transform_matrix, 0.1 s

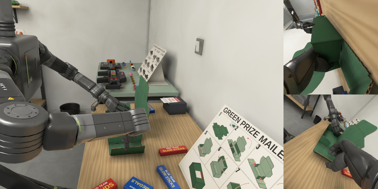R 440 -231 870, 1 21 -98, 2 98 21, 27, tips 15 25 124, 21 67 125, 4 68 125, -12 70 122, -28 72 109. L 492 107 818, 86 -11 -49, 9 99 -6, 0, tips 12 -43 124, 20 -56 126, 4 -55 126, -13 -55 122, -27 -51 110. Base. Camera 342 -895 1325, 21 91 -35, 98 -21 4
right matrix: -1.000 0.022 0.005 0.440 0.023 0.977 0.212 -0.231 0.000 0.212 -0.977 0.870; gripper: 0.027; thumb: 0.015 0.025 0.124; index: 0.021 0.067 0.125; middle: 0.004 0.068 0.125; ring: -0.012 0.070 0.122; little: -0.028 0.072 0.109
left matrix: -0.495 0.089 0.865 0.492 -0.006 0.994 -0.106 0.107 -0.869 -0.058 -0.491 0.818; gripper: 0.000; thumb: 0.012 -0.043 0.124; index: 0.020 -0.056 0.126; middle: 0.004 -0.055 0.126; ring: -0.013 -0.055 0.122; little: -0.027 -0.051 0.110
base: 0.000 0.000 0.000

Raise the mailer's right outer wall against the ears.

right matrix: -1.000 0.023 0.004 0.442 0.024 0.977 0.211 -0.230 0.001 0.211 -0.978 0.869; gripper: 0.029; thumb: 0.014 0.024 0.124; index: 0.021 0.070 0.125; middle: 0.004 0.070 0.125
left matrix: -0.483 0.088 0.871 0.493 -0.004 0.995 -0.103 0.109 -0.876 -0.054 -0.480 0.805; thumb: 0.017 -0.062 0.116; index: 0.020 -0.043 0.121; middle: 0.004 -0.049 0.123; ring: -0.012 -0.051 0.121
